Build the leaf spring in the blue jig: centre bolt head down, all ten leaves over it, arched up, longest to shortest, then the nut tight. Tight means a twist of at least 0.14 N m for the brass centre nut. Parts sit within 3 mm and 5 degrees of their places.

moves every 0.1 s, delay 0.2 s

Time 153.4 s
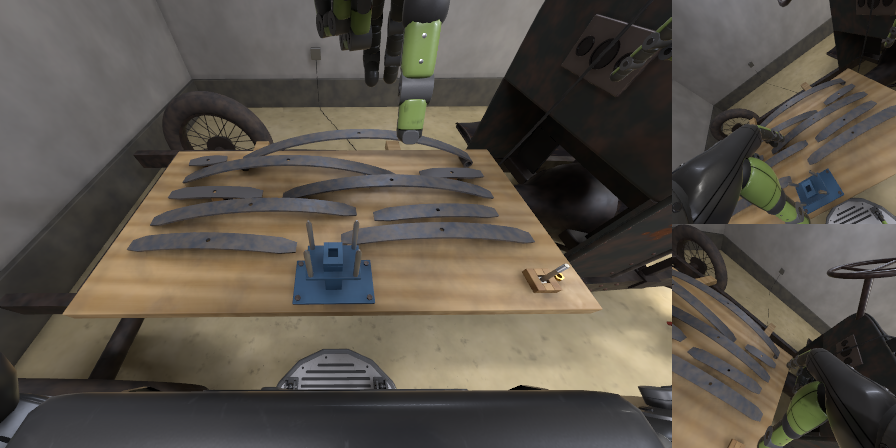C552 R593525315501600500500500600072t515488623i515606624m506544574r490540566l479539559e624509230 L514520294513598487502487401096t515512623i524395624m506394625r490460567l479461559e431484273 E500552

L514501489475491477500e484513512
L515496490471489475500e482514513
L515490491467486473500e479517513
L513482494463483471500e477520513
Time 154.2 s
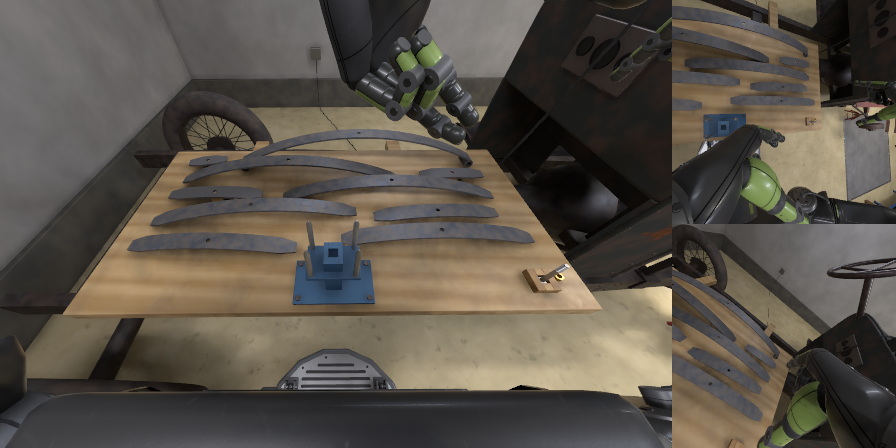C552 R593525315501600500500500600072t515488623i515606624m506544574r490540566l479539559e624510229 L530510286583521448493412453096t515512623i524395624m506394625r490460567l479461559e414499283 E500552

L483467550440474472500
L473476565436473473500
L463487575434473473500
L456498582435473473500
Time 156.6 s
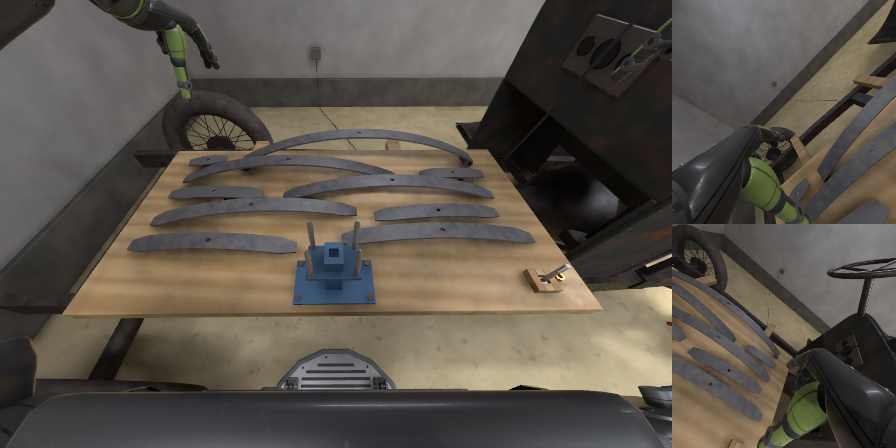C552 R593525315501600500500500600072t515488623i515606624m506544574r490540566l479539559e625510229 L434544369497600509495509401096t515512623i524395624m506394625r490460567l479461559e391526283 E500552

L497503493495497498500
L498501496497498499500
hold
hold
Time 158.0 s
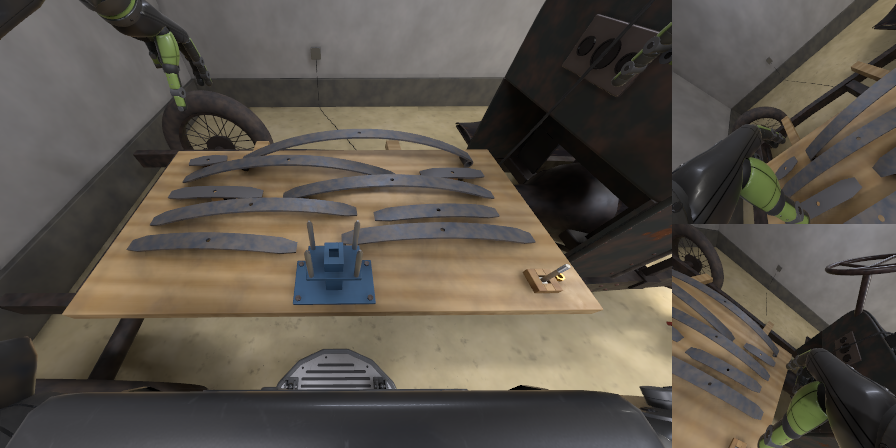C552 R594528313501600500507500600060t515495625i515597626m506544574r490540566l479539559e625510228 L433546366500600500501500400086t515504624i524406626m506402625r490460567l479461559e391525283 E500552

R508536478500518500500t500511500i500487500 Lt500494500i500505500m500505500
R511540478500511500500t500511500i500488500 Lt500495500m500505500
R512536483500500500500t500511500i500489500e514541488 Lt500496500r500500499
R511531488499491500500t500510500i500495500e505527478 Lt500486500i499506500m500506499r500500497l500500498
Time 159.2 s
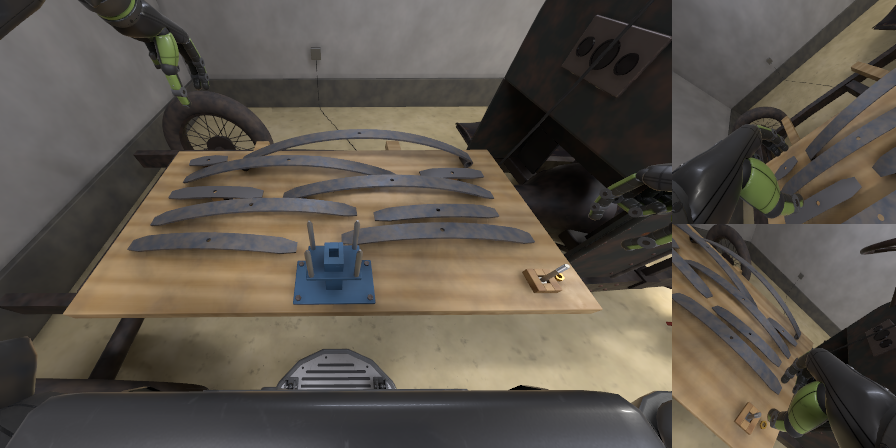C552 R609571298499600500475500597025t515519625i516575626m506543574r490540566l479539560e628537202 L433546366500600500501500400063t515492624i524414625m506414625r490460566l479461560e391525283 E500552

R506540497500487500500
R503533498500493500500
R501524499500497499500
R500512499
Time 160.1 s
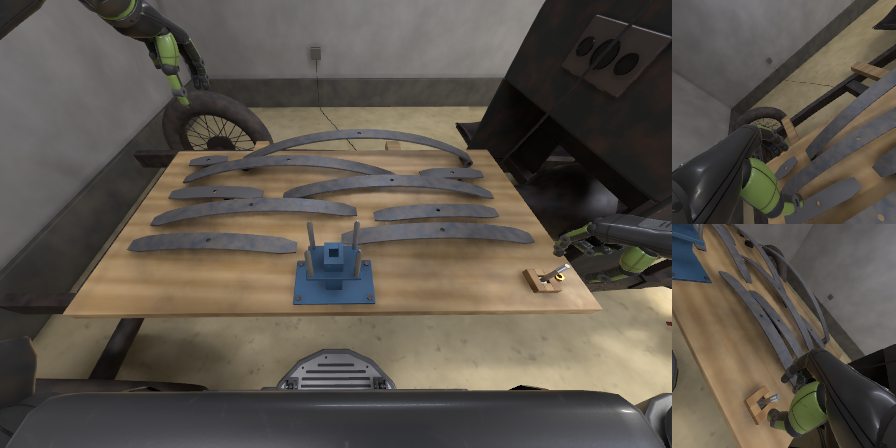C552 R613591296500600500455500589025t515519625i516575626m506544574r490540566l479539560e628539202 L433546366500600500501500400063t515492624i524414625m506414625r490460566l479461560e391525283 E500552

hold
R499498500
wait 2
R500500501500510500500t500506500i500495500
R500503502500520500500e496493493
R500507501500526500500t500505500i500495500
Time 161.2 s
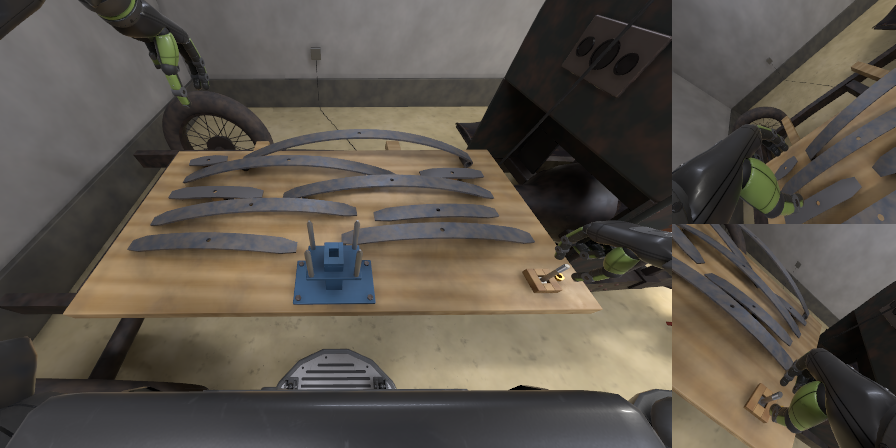C552 R614597298500600500501500600012t515528625i515567626m506543574r490540566l479539560e627533200 L433546366500600500501500400063t515492624i524414625m506414625r490460566l479461560e391525283 E500552

R499507500t500505500i500494500
Rt500505500i500494500
Rt500505500i501494500
R500499499t500505500i501494500
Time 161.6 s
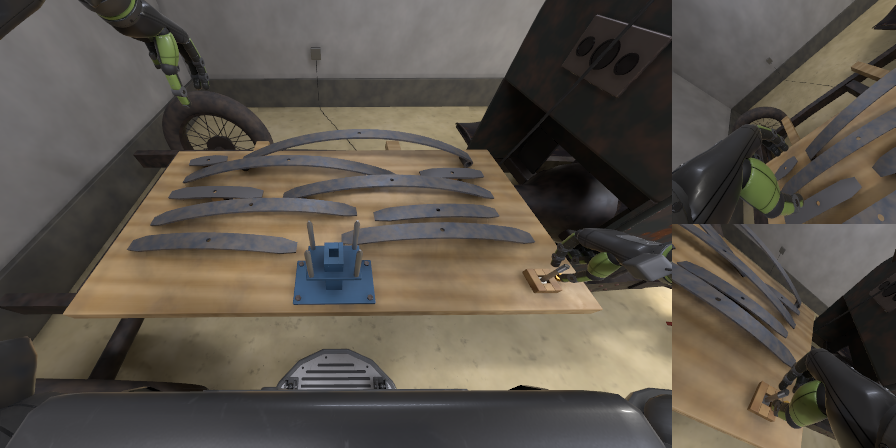C552 R614600298500600500505500600003t515534625i516559626m506544574r490540566l479539560e627533201 L433546366500600500501500400063t515492624i524414625m506414625r490460566l479461560e391525283 E500552

Rt500505500i501493500
Rt500502499i500496499
Rt501506497i501493497m500500498r500501498l500500498
Rt501508497i501492497m500500497r500500497l501500497
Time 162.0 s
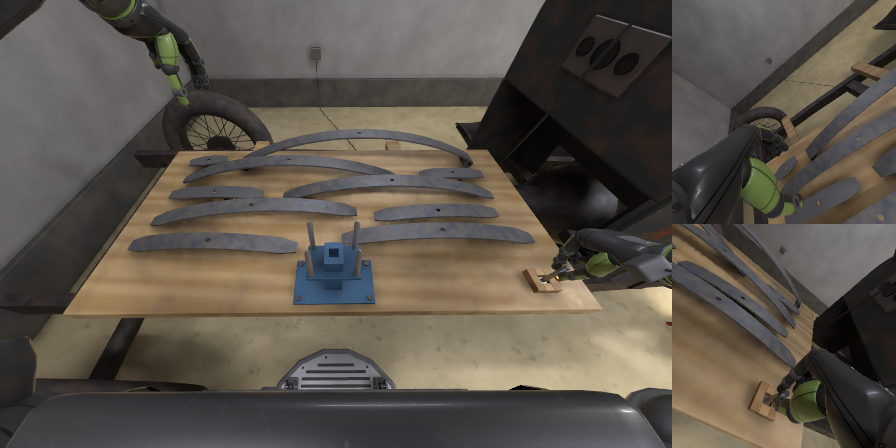C552 R614600297500600500505500600000t515535625i516556626m506544574r490540566l479539560e627533201 L433546366500600500501500400063t515492624i524414625m506414625r490460566l479461560e391525283 E500552

Rt501510497m500500497r500500497
Ri501492498m500500497r500500497l501500497
Ri502491497m500500497r500500497
Rm500500497r500500497l500500498
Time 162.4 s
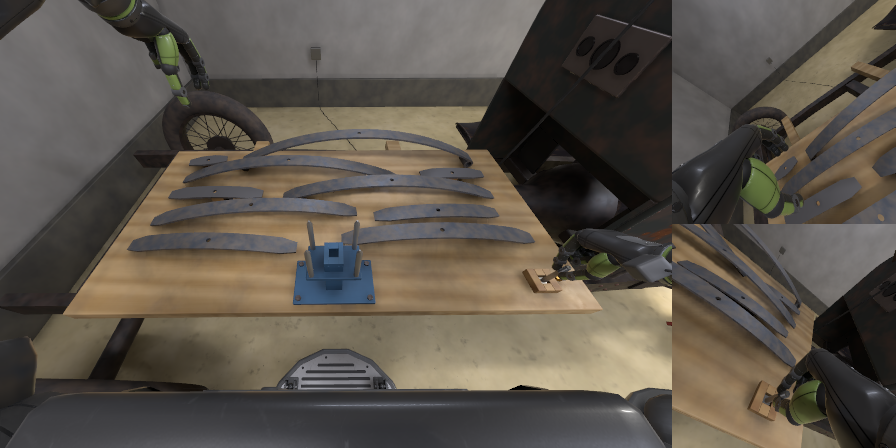C552 R614600297500600500505500600000t515537624i516556626m506544571r490540563l479539557e627533201 L433546366500600500501500400063t515492624i524414625m506414625r490460566l479461560e391525283 E500552

Rm500500497r500500497l500500498
R499497500i501491497m500500497l500501498
R499495500m500500497r500501498l500501498
R500492500
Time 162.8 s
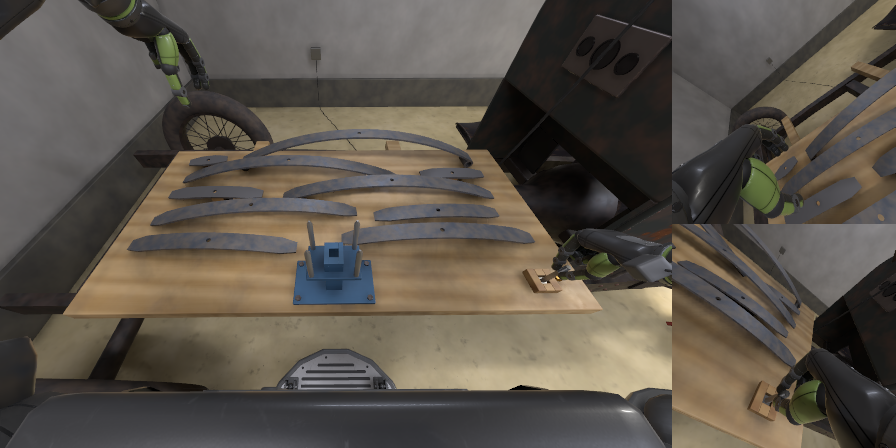C552 R614599297500600500505500600000t515537624i517555626m506544567r490540559l479540554e627533201 L433546366500600500501500400063t515492624i524414625m506414625r490460566l479461560e391525283 E500552

R500489500m500501498r500501498l500501499
R499488499
R499487500
R499489500m500500499r499501499l500501499
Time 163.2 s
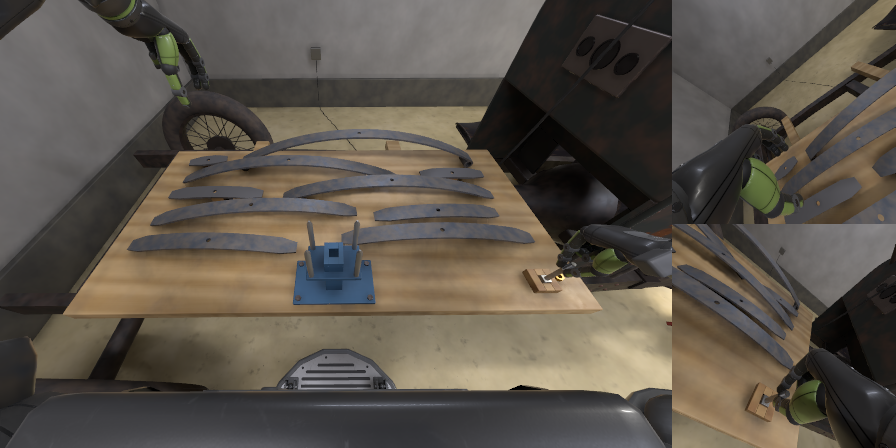C552 R614596297500600500505500600000t515537624i516555626m506545565r490541558l478541552e626532200 L433546366500600500501500400063t515492624i524414625m506414625r490460566l479461560e391525283 E500552

R500491500
hold
hold
hold
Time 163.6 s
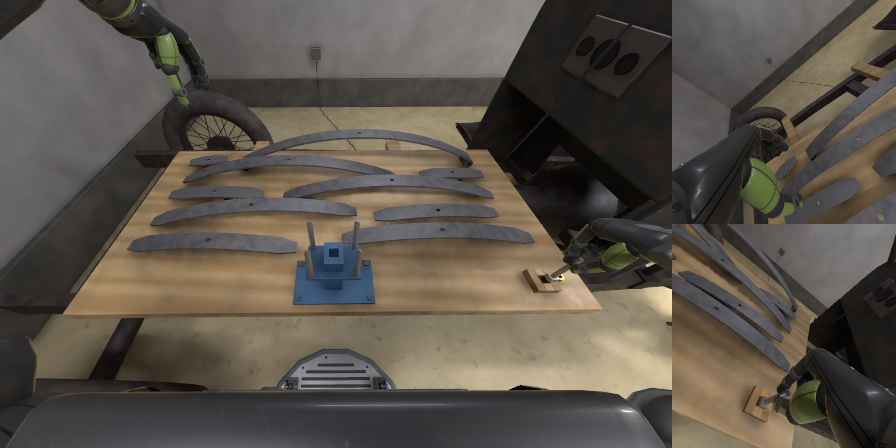C552 R614592298500600500505500600000t515537624i516555626m506545564r490542557l478542551e626532200 L433546366500600500501500400063t515492624i524414625m506414625r490460566l479461560e391525283 E500552

hold
Re501504499
Re502511498
Re503518498
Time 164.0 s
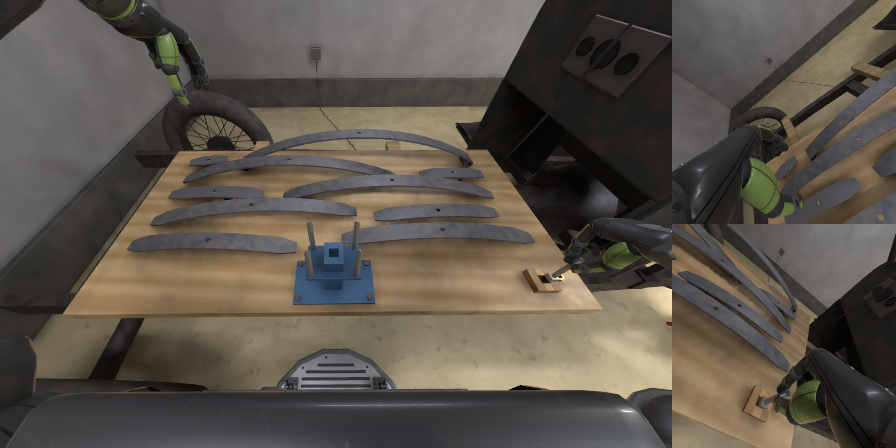C552 R614592297500600500505500600000t515537624i516555626m506545564r490542557l478542551e626533200 L433546366500600500501500400063t515492624i524414625m506414625r490460566l479461560e391525283 E500552

Re503520500
Re503519500
R500498500e503521500
Re502519502
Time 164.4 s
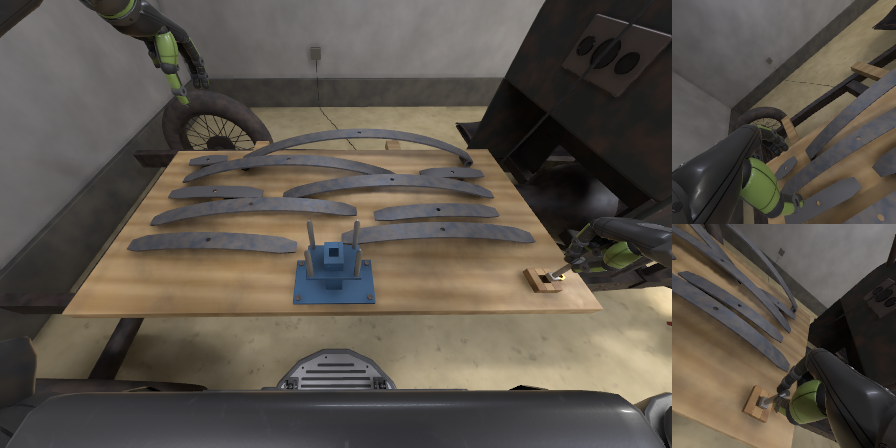C552 R614592297500600500505500600000t515537624i516555626m506545564r490542557l478542551e627541199 L433546366500600500501500400063t515492624i524414625m506414625r490460566l479461560e391525283 E500552

hold
Re501507500
hold
hold
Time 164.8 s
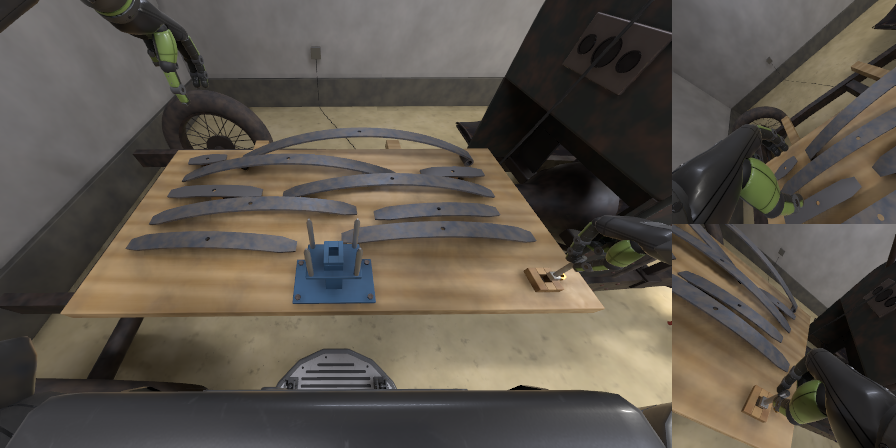C552 R614592297500600500505500600000t515537624i516555626m506545564r490542557l478542551e628546199 L433545366500600500501500400063t515492624i524414625m506414625r490460566l479461560e391525283 E500552

hold
hold
R499492500
R499483500
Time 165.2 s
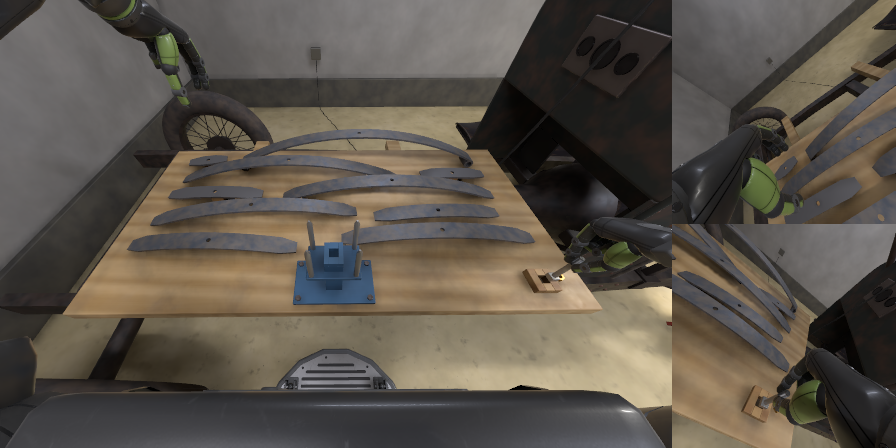C552 R614592297500600500505500600000t515537624i516555626m506545564r490542557l478542551e628547199 L432546366500600500501500400063t515492624i524414625m506414625r490460566l479461560e391525283 E500552

R499474500
R499466500
R495458502
R488453504
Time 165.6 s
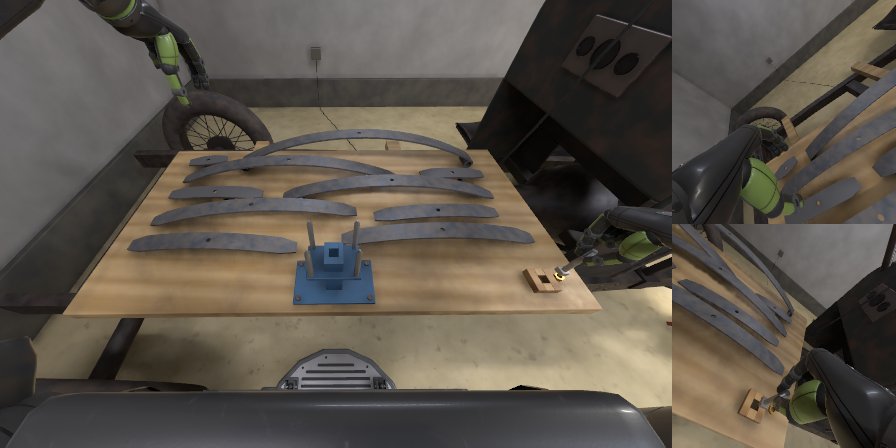C552 R614582297500600500506500600000t515537624i516555626m506545564r490542557l478542551e629547201 L432546366500600500501500400063t515492624i524414625m506414625r490460566l479461560e391525283 E500552

R476458508
R464467511
R456475513t502509498r500501500
R453480515
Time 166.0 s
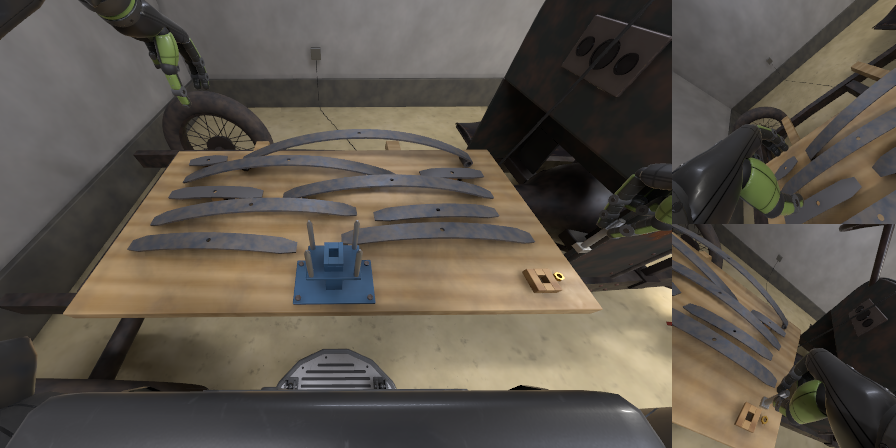C552 R601563301500600500506500600000t515537624i516555626m506545564r490542557l478542551e633546214 L433546366500600500501500400063t515492624i524414625m506414625r490460566l479461560e391525283 E500552

R451483515
R450484513
R450484510e486498580
R449485508e479490574
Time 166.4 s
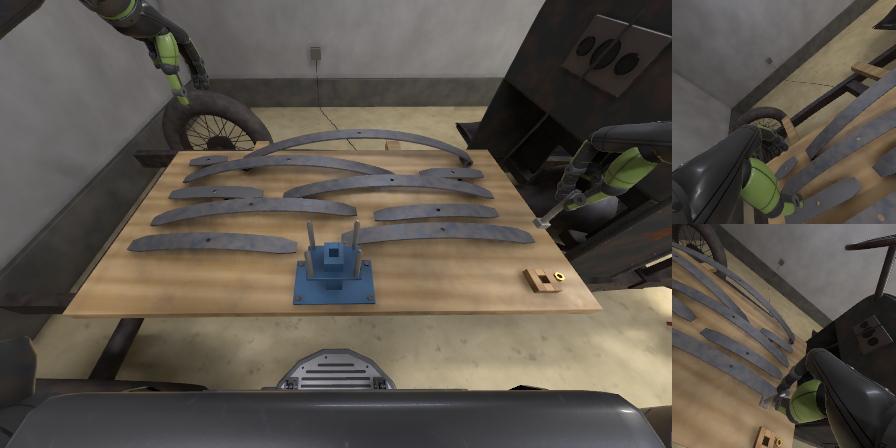C552 R583556307500600500506500600000t515537625i516556626m506545564r490543557l478542551e635548245 L433546366500600500501500400063t515492624i524414625m506414625r490460566l479461560e391525283 E500552

R448486504500500499500e476479562
R447488501e473468549
R447489498e470461539
R448491495501500500500e468457530
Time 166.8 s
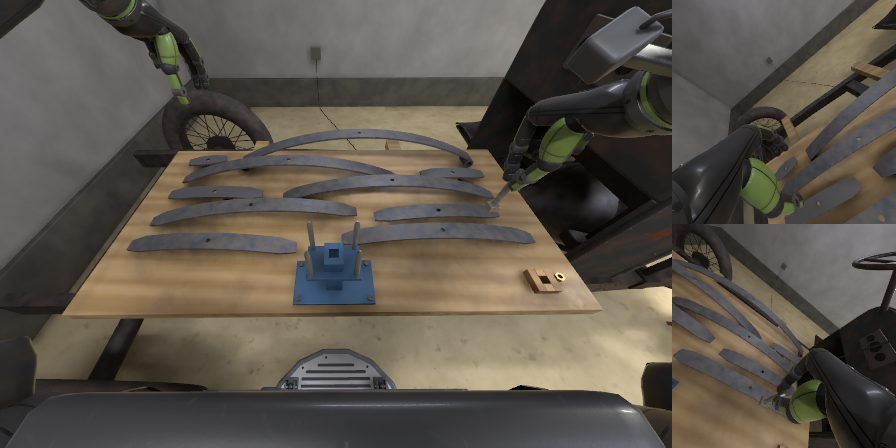C552 R560550309500600501506499600000t515537625i516556626m506545564r490543557l478542551e624539273 L433546366500600500501500400063t515492624i524414625m506414625r490460566l479461560e391525283 E500552

R448493492e466453521
R449495489501501500500e462450515
R450496486501501499500e458449509
R450497484502501500500e455450503
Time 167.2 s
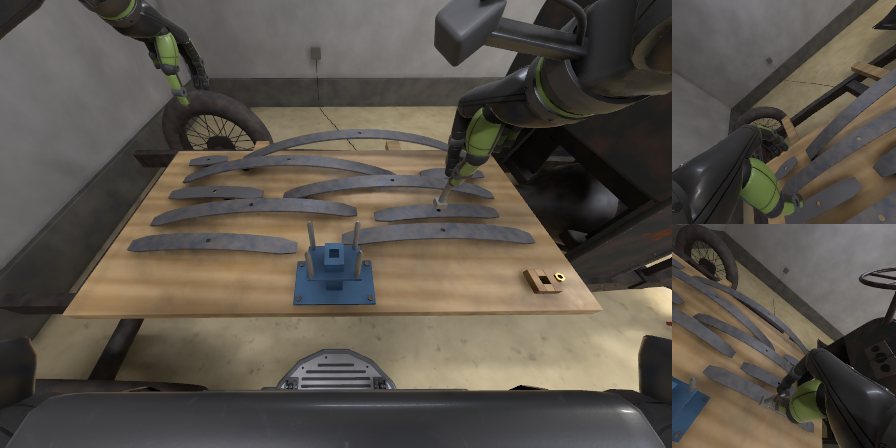C552 R534547306502600502507498600000t515537625i516556626m506545564r490543557l478542551e609518284 L433546366500600500501500400063t515492624i524414625m506414625r490460566l479461560e391525283 E500552

R450498483502501500500e451459504
R452500483e447470508
R457508484501500500500
R465517487501500500500
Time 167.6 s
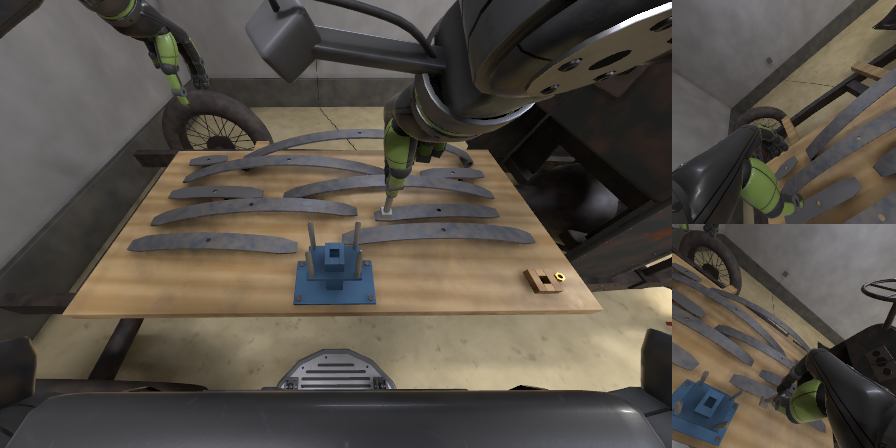C552 R515547300503600505508495600000t515537625i516556626m506545564r490543557l478542551e587499286 L433546366500600500501500400063t515492624i524414625m506414625r490460566l479461560e391525283 E500552

R478525491
R491528494
R498524497
R501516498
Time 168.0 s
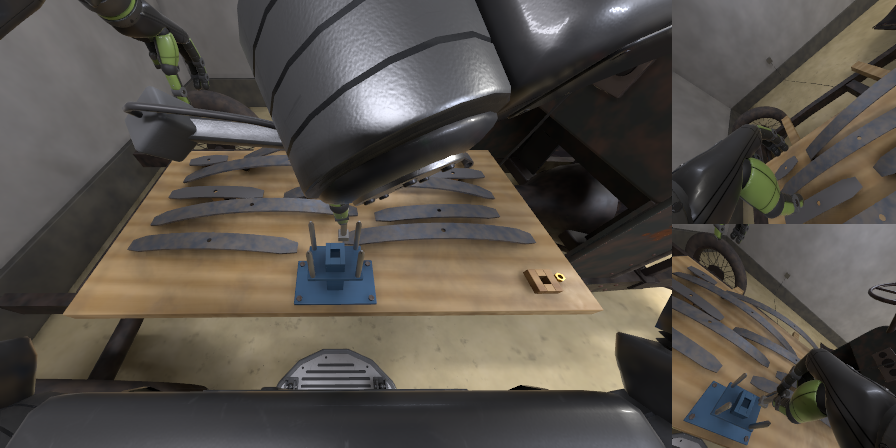C552 R504559296503600505508494600000t515537625i516556626m506545564r490543557l478542551e572498291 L433546366500600500501500400063t515492624i524414625m506414625r490460566l479461560e392525283 E500552

R501509498
hold
R501499499
hold
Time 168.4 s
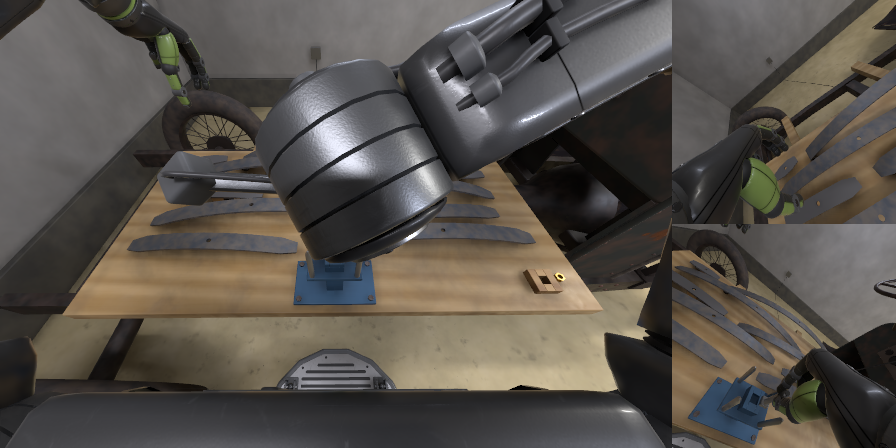C552 R503563296503600506508494600000t515537625i516556626m506545564r490543557l478542551e570499292 L433546366500600500501500400063t515492624i524414625m506414625r490460566l479461560e391525283 E500552

hold
hold
R502499499
R502499498
R502499498
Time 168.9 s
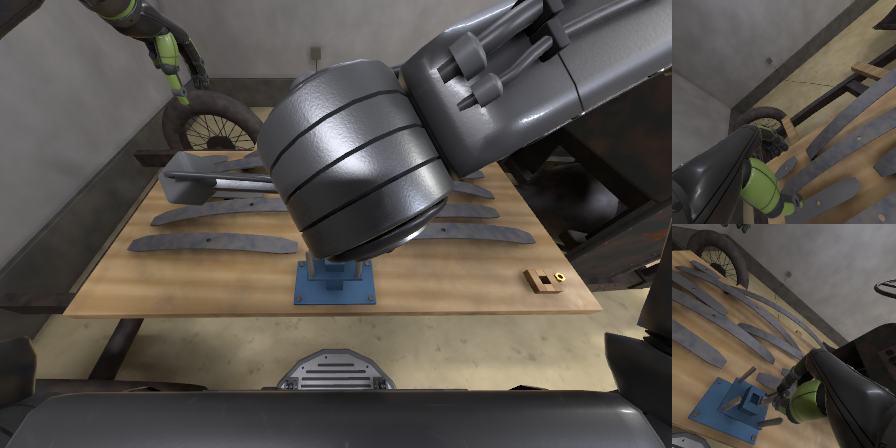C552 R504562296503600505508494600000t515537625i516556626m506545564r490543557l478542551e571499292 L433546366500600500501500400063t515492624i524414625m506414625r490460566l479461560e391525283 E500552

hold
hold
R499499501
R497500502
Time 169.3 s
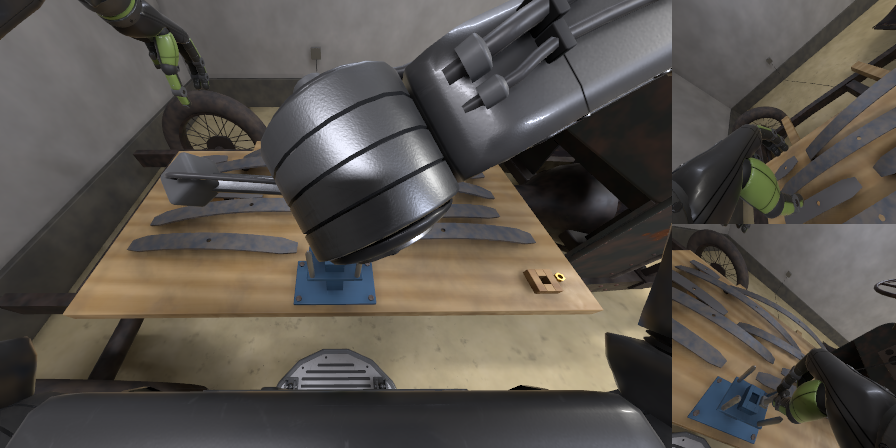C552 R504562296503600505508494600000t515537625i516556626m506545564r490543557l478542551e571499292 L433546366500600500501500400063t515492624i524414625m506414625r490460566l479461560e391525283 E500552

R495501502499499501500
R495502502
R496503502
R498503501500499500500
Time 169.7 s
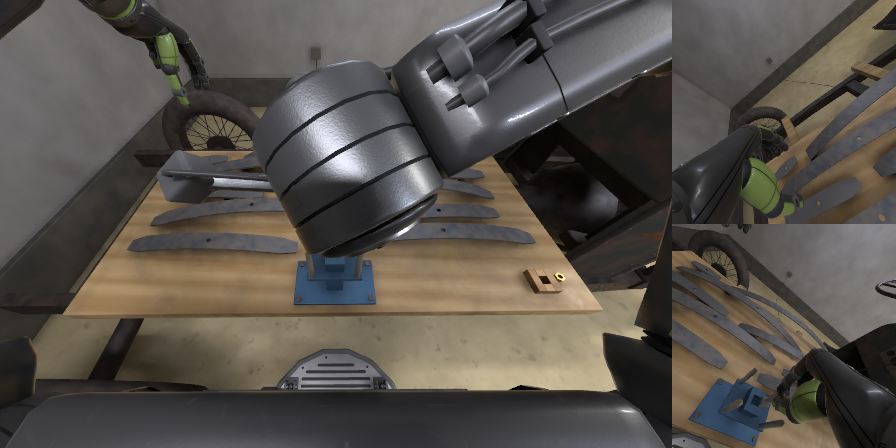C552 R502563297502600505507495600000t515537625i516556626m506545564r490543557l478542551e570500293 L433546366500600500501500400063t515492624i524414625m506414625r490460566l479461560e391525283 E500552

R499503500
R501503499
R501503499
R501502499
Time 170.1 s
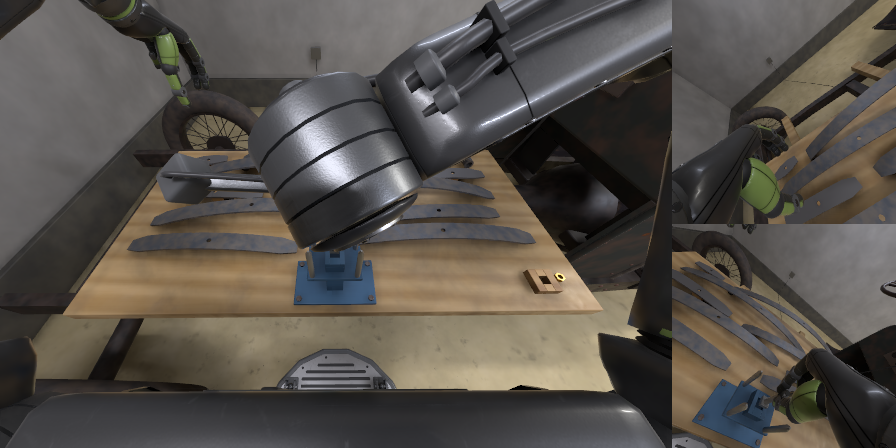C552 R501565298502600504506496600000t515537625i516556626m506545564r490543557l478542551e569501294 L433546366500600500501500400063t515492624i524414625m506414625r490460566l479461560e391525283 E500552

R501502499
R501503499
R501504499
R501504499
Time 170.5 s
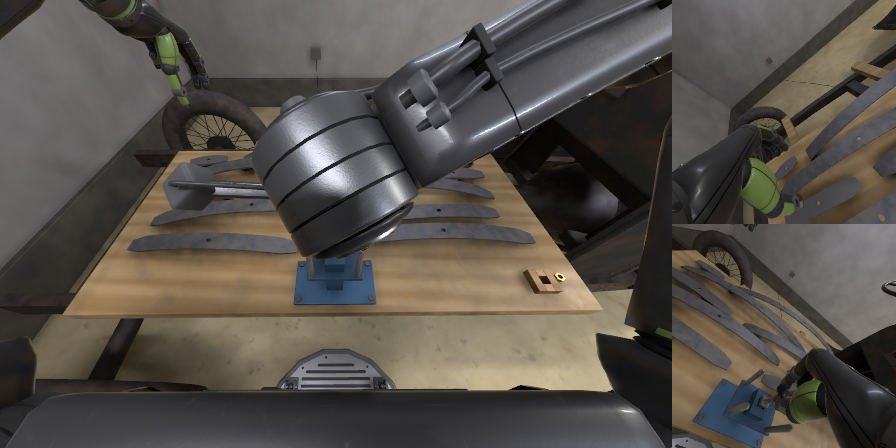C552 R501566298502600504506495600000t515537625i516556626m506545564r490543557l478542551e568502295 L433546366500600500501500400063t515492624i524414625m506414625r490460566l479461560e391525283 E500552

R501504499
R501503499
R501502499
R501501499
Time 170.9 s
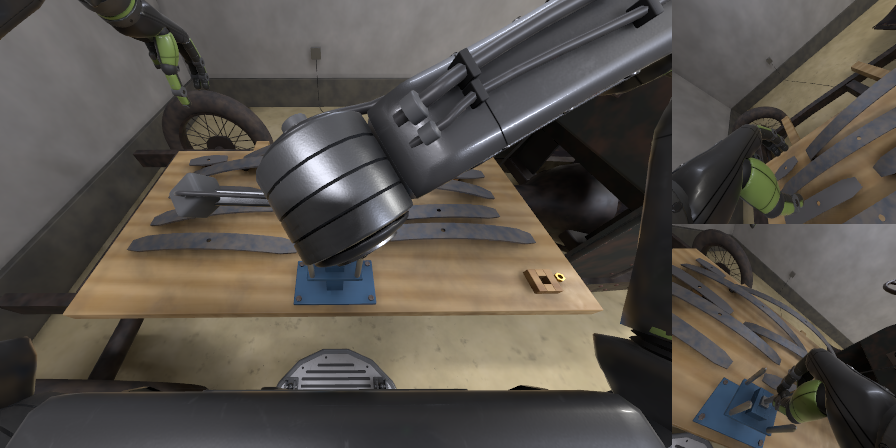C552 R501569298502600504506495600000t515537625i516556626m506545564r490543557l478542551e568502296 L433546366500600500501500400063t515492624i524414625m506414625r490460566l479461560e391525283 E500552

hold
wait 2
R501500499t501504499i501495499
Rt499500500i500499500
Rt500498500i500502500
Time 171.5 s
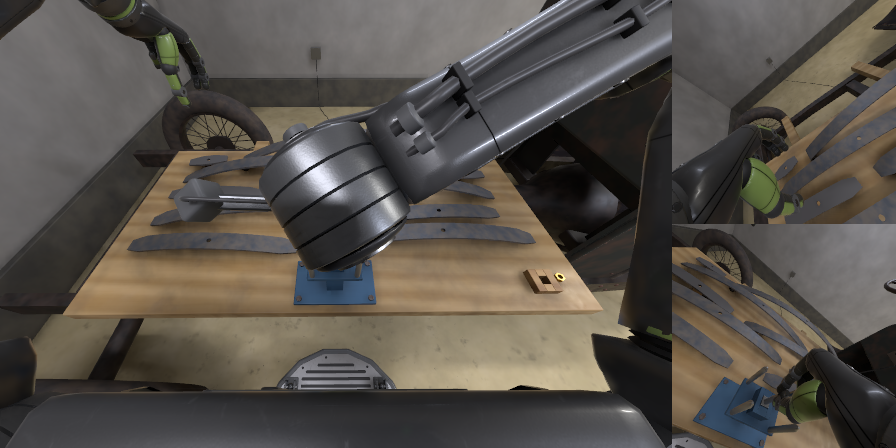C552 R501569298502600504506495600000t515537625i516556626m506545564r490543557l478542551e567503296 L433546366500600500501500400063t515492624i524414625m506414625r490460566l479461560e391525283 E500552

Rt500496500i499504500
Rt501490499i499511499m500500502r500500502l500499501
R501497499t500484499i499518499m500499505r500497503l501497503
R502490500499498501500i499514499m500499504r500498506l500499503
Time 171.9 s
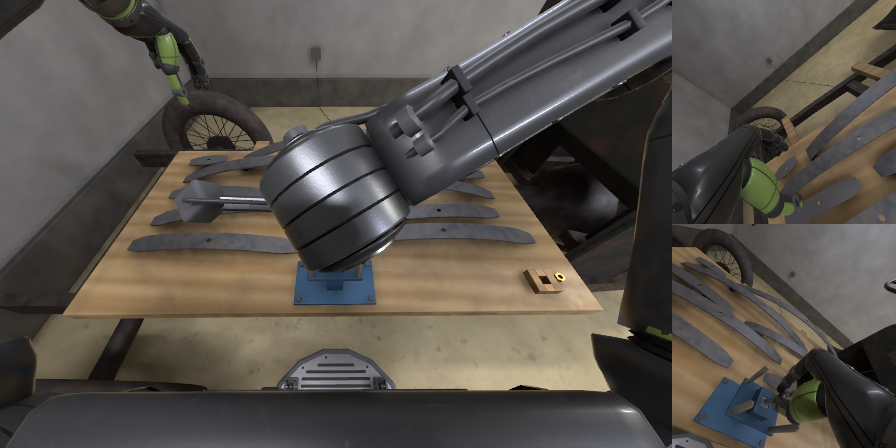C552 R501570298502600504506495600003t515534625i516559626m506545564r490543557l478542551e567503296 L433546366500600500501500400063t515492624i524414625m506414625r490460566l479461560e391525283 E500552

R502483503498497501500m500498505r500499505l501498503
R504478511497496501500t500498500m500500506r500500504l501499505
R507476519497495501500
R507483521r500500502l500501503
